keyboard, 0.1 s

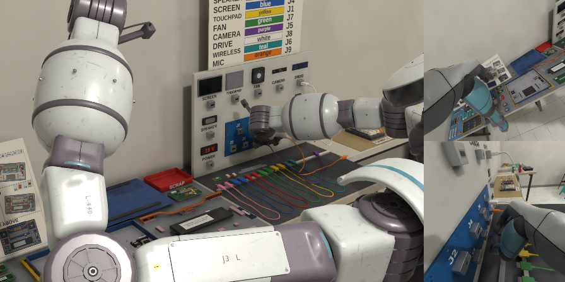R 192 817 1983, -30 80 53, 86 -2 52, 0, tips 23 43 132, 27 71 136, 9 56 79. L -241 405 1096, 0 100 0, 63 0 -78, 119, tips 21 14 152, 30 -130 154, 6 -130 154. Base. Camera 887, 1 38 93, 100 -1 0

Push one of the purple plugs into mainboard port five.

R> a1
